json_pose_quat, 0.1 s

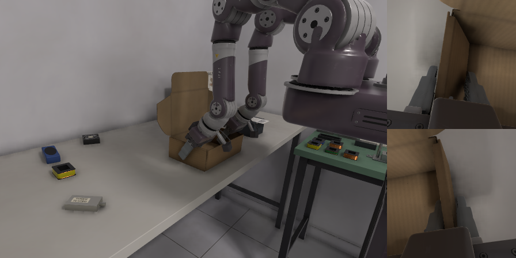R 450 -142 30, 55 0 -83, 0 -100 -1, 18. L 449 88 36, 56 -1 -83, -2 -100 0, 42. Base. Camera -43 719 379, 57 -76 -30, -78 -62 7
{"right": {"position": [0.450, -0.142, 0.030], "rotation": [0.002, -0.958, 0.002, -0.288], "gripper": 0.018}, "left": {"position": [0.449, 0.088, 0.036], "rotation": [0.004, 0.957, -0.009, 0.292], "gripper": 0.042}, "base": [0.000, 0.000, 0.000]}

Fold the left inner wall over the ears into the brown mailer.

{"right": {"position": [0.450, -0.142, 0.026], "rotation": [0.001, -0.956, 0.003, -0.294]}, "left": {"position": [0.449, 0.096, 0.031], "rotation": [0.006, 0.956, -0.008, 0.295], "gripper": 0.039}}
